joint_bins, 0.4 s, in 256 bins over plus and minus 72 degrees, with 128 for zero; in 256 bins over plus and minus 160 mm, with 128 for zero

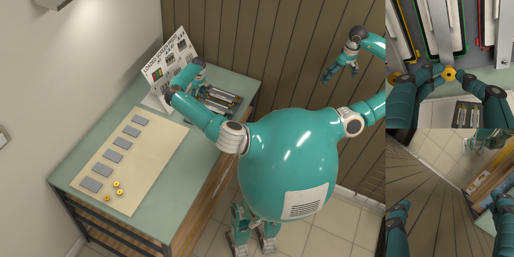R joints -20 109 66 122 -55 106 137, 267 -350 1153, 0 0 -100, 0 100 0, 126, tips 0 -75 146, 12 74 147, -12 74 147. L joints 85 52 -77 75 -90 78 167, 563 228 863, 0 -1 -100, -60 80 -1, 15, tips 0 17 145, 12 -16 147, -12 -14 147. Torso joints 471. Base. Camera -711 571 2262, 60 -15 -79, -23 -97 0

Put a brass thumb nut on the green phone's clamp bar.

128 128 128 128 128 128 128 255 128 128 128 128 128 128 128 128 128 128 128 128 128 128 128 121 0 128 124 126 128 130 127 128 130 127 128 128 128 128
